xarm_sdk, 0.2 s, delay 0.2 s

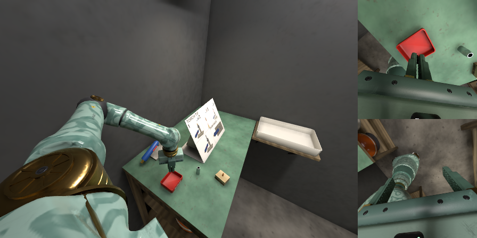R 314 -266 1237, 0 0 -100, 0 -100 0, 110. L 335 390 962, 1 0 -100, 85 -53 1, 6. Base. Head 48 31. Camera 94 67 1503, 57 63 -52, 74 -67 0
right.set_servo_cartesian([313.8, -266.2, 1237.0, 180.0, 0.0, 0.0])
right.set_gripper_position(850)
left.set_servo_cartesian([335.1, 389.8, 962.4, 179.6, -0.1, 57.9])
left.set_gripper_position(44)
base.move(0.0, 0.0, 0.0)
head.move(48.0, 31.4)

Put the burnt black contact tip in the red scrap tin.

right.set_servo_cartesian([314.3, -266.1, 1236.8, 180.0, 0.0, 0.0])
left.set_servo_cartesian([332.0, 385.2, 938.5, 179.5, -0.1, 56.7])
left.set_gripper_position(0)
base.move(0.0, 0.1, 0.0)
